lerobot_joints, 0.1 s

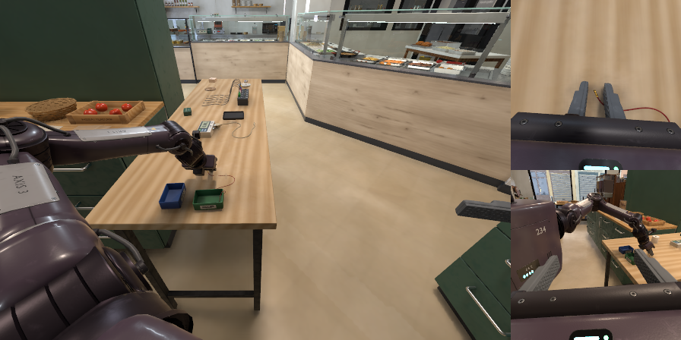R joints 53 63 -30 119 -42 63 -108, 351 -74 312, -38 92 -7, 92 38 11, 110. L joints -1 102 -17 98 -43 -16 -50, 507 599 16, 51 35 -79, 57 -82 0, 22. Torso joints 626. Camera 121 54 501, 63 49 -61, 61 -79 0
{"right_j1.pos": 52.8, "right_j2.pos": 63.4, "right_j3.pos": -30.1, "right_j4.pos": 119.4, "right_j5.pos": -42.3, "right_j6.pos": 63.4, "right_j7.pos": -108.2, "right_grip.pos": 100, "left_j1.pos": -0.7, "left_j2.pos": 101.8, "left_j3.pos": -16.5, "left_j4.pos": 97.6, "left_j5.pos": -42.9, "left_j6.pos": -16.3, "left_j7.pos": -49.6, "left_grip.pos": 20, "t1.pos": 625.8}

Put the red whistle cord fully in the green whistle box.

{"right_j1.pos": 53.0, "right_j2.pos": 63.3, "right_j3.pos": -30.3, "right_j4.pos": 119.3, "right_j5.pos": -42.5, "right_j6.pos": 63.4, "right_j7.pos": -108.3, "right_grip.pos": 100, "left_j1.pos": -0.8, "left_j2.pos": 101.6, "left_j3.pos": -16.4, "left_j4.pos": 97.6, "left_j5.pos": -42.9, "left_j6.pos": -16.5, "left_j7.pos": -49.7, "left_grip.pos": 14, "t1.pos": 625.5}
